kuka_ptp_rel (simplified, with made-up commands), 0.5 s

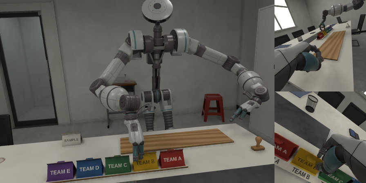R joints 47 39 -41 82 38 -70 31, 756 -319 81, -19 1 -98, 98 -7 -19, 18, tips 21 39 153, 30 77 155, 5 78 155. L joints 22 67 -37 86 129 -55 -71, 502 411 66, -14 -39 -91, -58 78 -24, 0, tips 44 -96 117, 40 -136 150, 7 -50 80. Torso joints 557. Base. Camera 1549 -427 564, -97 15 -21, 16 99 -6

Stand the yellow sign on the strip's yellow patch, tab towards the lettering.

R: PTP_REL {A1 1.26, A2 1.94, A3 1.48, A4 5.24, A5 1.55, A6 -5.22, A7 1.07}
R: GRIP(57.1)
R: SET_thumb({thumb_x -0.2, thumb_y -17.0, thumb_z 0.1})
R: SET_index({index_x 0.0, index_y 17.5, index_z 0.0})
R: SET_middle({middle_x 0.0, middle_y 17.4, middle_z 0.0})
L: PTP_REL {A1 -0.08, A2 0.07, A3 0.03, A4 0.10, A5 0.04, A6 0.07, A7 -0.02}
